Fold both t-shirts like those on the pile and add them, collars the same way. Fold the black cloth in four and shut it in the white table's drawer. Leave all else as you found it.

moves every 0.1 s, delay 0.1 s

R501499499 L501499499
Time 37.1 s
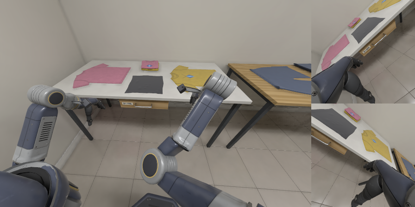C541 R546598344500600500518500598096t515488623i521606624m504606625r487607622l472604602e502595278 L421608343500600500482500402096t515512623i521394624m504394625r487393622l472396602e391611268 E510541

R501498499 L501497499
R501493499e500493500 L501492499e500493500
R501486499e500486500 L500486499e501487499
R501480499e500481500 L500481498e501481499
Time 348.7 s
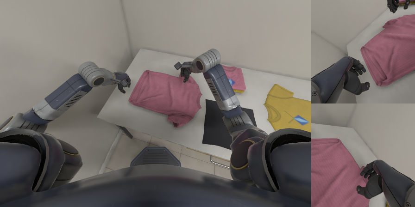C560 R541622360500600500489500599032t515523624i521570625m504570625r487570622l472572609e587613284 L455624341500600500468500405031t515476625i521430625m504430626r488429622l472428609e385593272 E500560

B499509458
B499511446
B500513439
B500513438
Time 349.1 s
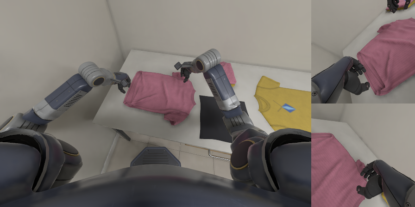C560 R541622360501600500489500599032t515523624i521570625m504570625r487570622l472572609e587613284 L455624341500600500468500405031t515476625i521430625m504430626r488429622l472428609e385593272 E500560

B499512443
B499509453
B499506468
B500503486
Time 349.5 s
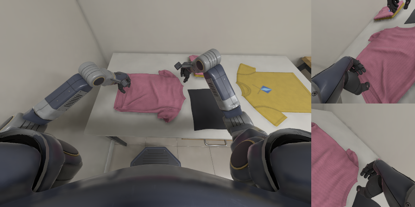C560 R541622360500600500489500599032t515523624i521570625m504570625r487570622l472572609e588613284 L455624341500600499468500405031t515476625i521430625m504430626r488429622l472428609e386593273 E500560

hold
hold
hold
hold
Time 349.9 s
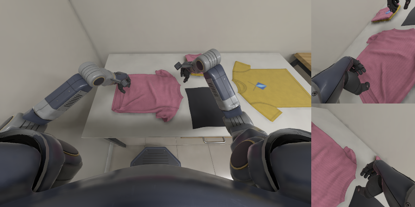C560 R541622360500600500489500599032t515523624i521570625m504570625r487570622l472572609e587613284 L455624341500600499468500405031t515476625i521430625m504430626r488429622l472428609e385593272 E500560

R493506482500496500500t500502500i500499500m500498500r500499500l500499500 L493505492500499500500t500499500m500501500r500502500l500501500
R485512465500492500500t500505500i500498500m500499500 L486511486500497500500t500494499i500502499m500502499
R481514458500491500500t500501500i500499500 L483512484500497500500t500499500i500501500m500501500
R482514459500491500500m500499500 L483512484500497500500i500501500
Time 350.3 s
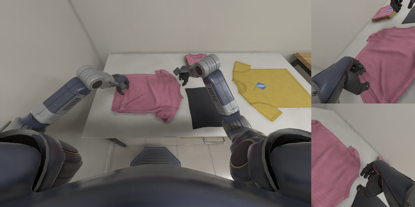C560 R538625353500600500483500599029t515525624i521569625m504569625r487569622l472571609e586617279 L452627338500600499470499405029t515475624i521431625m504431625r488431622l472428609e384595266 E500560

R482515460500490500500t500499500e493518471 L483513484501497500500
R483515461499490500500e492517469 L484513484500497500500
R483515460499491500500e487517466 L484512485500497500500
R483515460499491500500e482517462 L485512485500497500500
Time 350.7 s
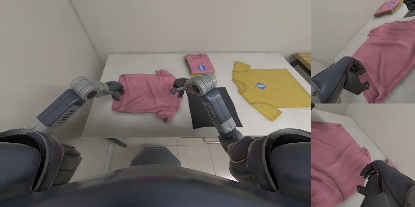C560 R530631336500600501469500595028t515525624i521569625m504568625r487569622l472571609e583626266 L445632332500600500474500403028t515475624i521431625m504431626r488431622l472429609e383599253 E500560

R485513464499491500500e479516462 L486511486500497500500
R486512468500492500500e478512463 L487510487500498500500
R487511471500493500500e490506469 L488509488500498501500
R487509472500493500500e518495484 L489509489500498501500
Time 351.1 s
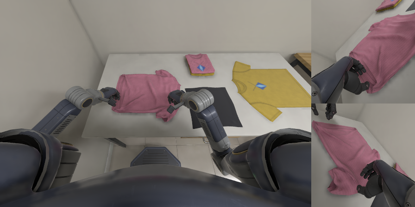C560 R523637320500600501457500590028t515525624i521569625m504568625r487569622l472571609e574633248 L439638326501600500478500402028t515475625i521431625m504431626r488431622l472429609e383601241 E500560

R488510471499493500500e535487493 L489509489500498500500
R492513476499495500500e531487494 L492510491
R496516487 L496513495500499500500
R499517496 L499516499
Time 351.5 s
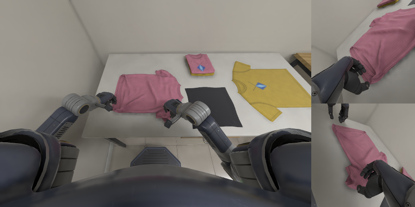C560 R518642309500600501449500586028t515525624i521569625m504568625r487569622l472571609e584629243 L434642322500600500481500402028t515475625i521431625m504431626r488431622l472429609e384601232 E500560

R500517500 L500516500
R501516500 L500516499
R501516499e516490503 L501516499
R501512498e515490506 L501512499
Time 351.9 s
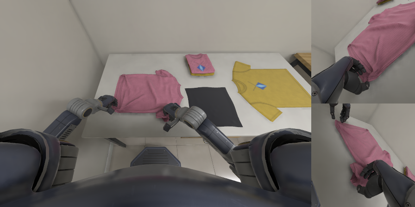C560 R517649308500600500449500586028t515525624i521569625m504568625r487569622l472571609e590626242 L433649322500600500481500402028t515475625i521431625m504431626r488431622l472429609e386604230 E500560

R500505499e508495504
Re502499501
hold
hold
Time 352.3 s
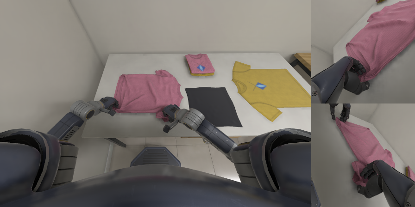C560 R517653308500600500449500586028t515525624i521569625m504568625r487569622l472571609e594623244 L433653322500600500481500402028t515475625i521431625m504431626r488431622l472429609e387605229 E500560

R501500499 Le503504499
L500500499e511514495
Le519521492
Le523523492
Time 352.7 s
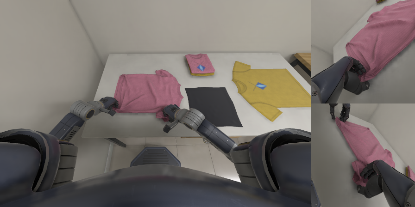C560 R518653308500600500449500586028t515525624i521569625m504568625r487569622l472571609e594623244 L433653322500600500481500402028t515475625i521431625m504431626r488431622l472429609e389607228 E500560

Le525522494
Le518516496
hold
hold
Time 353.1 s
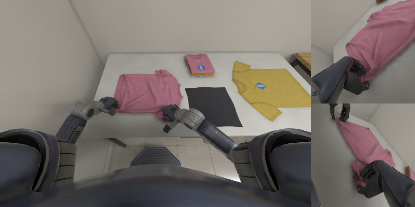C560 R517653308500600500449500586028t515525624i521569625m504568625r487569622l472571609e594623244 L433653322500600500481500402028t515475625i521431625m504431626r488431622l472429609e398616225 E500560

hold
R500500499
R500501499 L501501499
L501502499
R501501499 L500503499
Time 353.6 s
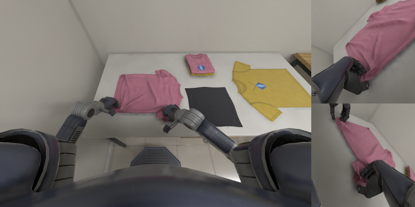C560 R517653308500600500449500586028t515525624i521569625m504568625r487569622l472571609e594623244 L433653322500600500481500402028t515475625i521431625m504431626r488431622l472429609e399616225 E500560

R500502499 L500503499
R500503500
R500504500
Rm500501500
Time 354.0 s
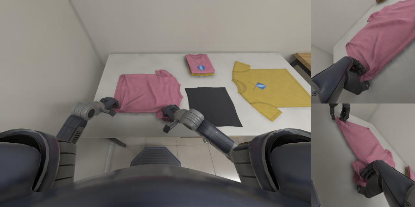C560 R517654309500600501449499586028t515525624i521568625m504567625r487569622l472571609e594623244 L433654322500600501481501402028t515475625i521432625m504431625r488431622l472429609e399616225 E500560

Rm500502501 L500503499i500500501
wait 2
Rm500502501
Ri500501501
Rt500505500i500497501m500496501r500495500l500495500 L500503499t500494500i500506500m500505500r500505500l500505500
R500502500i500496500 L500503500
R500503501t500505500i500495500m500495500r500495500l500495500 L500503501i500506500m500506500r500505500l501505500
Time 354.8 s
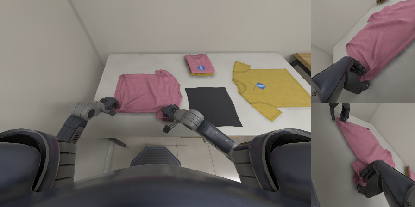C560 R517653309500600501449499586024t515528624i521566626m504566625r487567622l472569609e594623244 L433653323501600501481501402023t515472625i521434626m504434626r488434622l472431609e399616225 E500560

R499503501t500504500i500494500m500494500r500495500l500494500 L500503501t500495500i500507500m500506500r500505500l501506500
Rt500504500i500495500m500495500r500495500l500494500 L500503501t500495500i500507500m500506500r500505500l500506500
R500503500t500504500i500494500m500495500r500494500l501494500 L500503501t500495500i500507500m500506500r500505500l500505500
R500503501t500504500i500494500m500495500r500494500l501494500 L500504500t500495500i500508499m500506500r500505500l500506500
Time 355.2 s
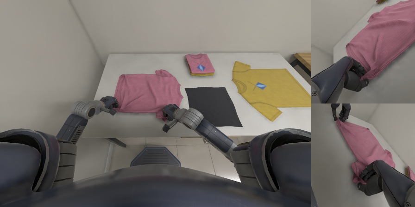C560 R517653309500600501449499586012t515533624i521561626m504559625r487560622l472561609e593623244 L434653324501600501481501402010t515466625i521441626m504441626r488440622l472438609e399617226 E500560

R499503501t500504500i500494500m500495500r500494500l500494500 L500503500t500495500i500508499m500506500r500505500l500506500
R499503501t500505500i500493500m500495500r500494500l500495500 L500503501t500495499i500504499m500506499r500506500l500506500
Rt500505500i500493499m500495500r500494500l500494500 L500503501t500494499i500500499m500506499r500506500l500506500
R500503500t500506500i500493499m500495500r500494500l500494500 L500503501t500494500m500506500r500506500l500506500
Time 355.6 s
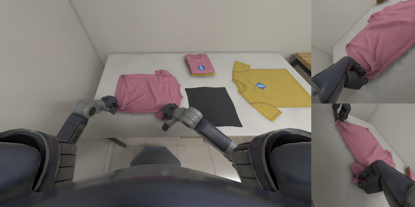C560 R516653311500600501449499586002t515536625i521553626m504553625r487552622l472554610e592624245 L434653325501600501481501402000t515462625i521447625m504449626r488448622l472446610e399617228 E500560

Rt500507499i500497499m500495500r500495500 L500502500t501493498i500504499m500501499r500505500
Rt501510497i500495498m500498499 Lt502479492i499512497m501505497
Rt502524491i499487495m501495497 Lt504467483i498520492m501509494
R501504499t504535483i498481491m501491495 Lt505464481i498521491m501510495
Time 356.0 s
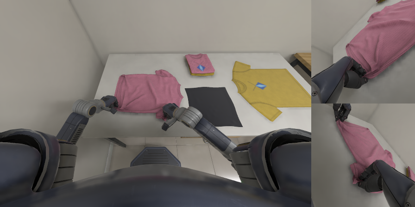C560 R516653311500600501449499586000t515537625i522552626m504551625r487547622l472549609e591625245 L434653325500600501481501402000t514460625i521448626m504450625r488453622l472451610e399617228 E500560

Rt505539480i497478490m501490495 L500503499
hold
Li497520490m500510495
Rm501490495
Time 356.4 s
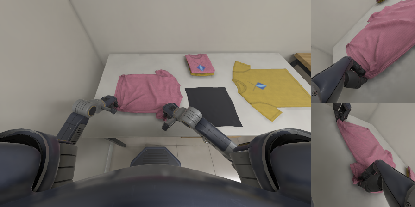C560 R516653311500600501449499586000t514539625i522551626m504550625r487547622l472549609e591625245 L434653325501600501481501402000t514459624i522449626m505450625r488453622l472451610e399617229 E500560

hold
hold
hold
R501493504497501499500 L500497501497500501500
R501483509494502499500 L500492503494499501500
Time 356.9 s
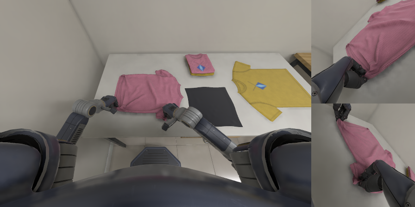C560 R516653311500600500449500586000t514539625i522551626m504550625r487547622l472549609e591625245 L434653325500600500481500402000t514459624i522449626m504450625r488453622l472451610e399617229 E500560

R500478512493502499500 L500489505494498501500
R501479512494502499500e470511522 L500488505494498501500
R502480513494503499500e492498535 L500487505495498501500
R503480517495504499500e504489545 L501487506495498501500
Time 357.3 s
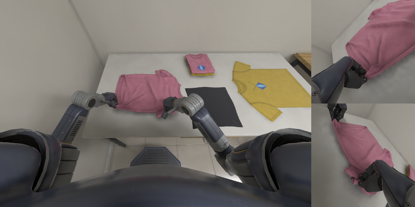C560 R517643316502599489453511587000t514539625i522551626m504550625r487547622l472549609e579630256 L434648327499599490484490402000t514459624i522449626m504450625r488453622l472451610e396616240 E500560

R502481520495503500500 L501489508495498501500
R501482522495503500500 L501490509495498501500
R501484523495503499500 L501491509495499501500
R502487524495503499500 L500492509495499500500
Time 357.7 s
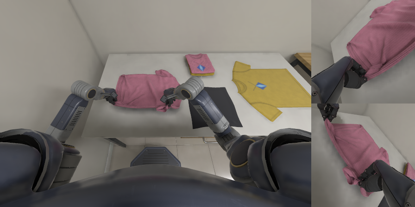C560 R517636324502598482457517588000t514539625i522551626m504550625r487547622l472549609e580625270 L434644330498598483487483402000t514459624i522449626m504450625r488453622l472451610e394614248 E500560

R502490525495504500500 L500494509495498500500
R502492524495504500500 L501495509495498501500
R502495515497502500500 L501496506
hold
